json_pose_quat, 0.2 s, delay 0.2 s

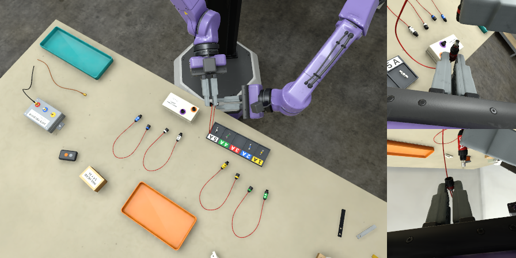R 561 -65 182, 88 3 -47, -7 99 -8, 11. L 538 -34 115, -17 -91 -37, -91 0 42, 9. Camera 931 -84 955, -35 -4 -93, 4 100 -6
{"right": {"position": [0.561, -0.065, 0.182], "rotation": [0.512, -0.051, 0.857, -0.013], "gripper": 0.011}, "left": {"position": [0.538, -0.034, 0.115], "rotation": [0.505, 0.662, -0.495, 0.248], "gripper": 0.009}}

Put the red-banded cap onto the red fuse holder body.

{"right": {"position": [0.556, -0.045, 0.174], "rotation": [0.558, -0.011, 0.830, -0.005], "gripper": 0.000}, "left": {"position": [0.539, -0.034, 0.115], "gripper": 0.000}}
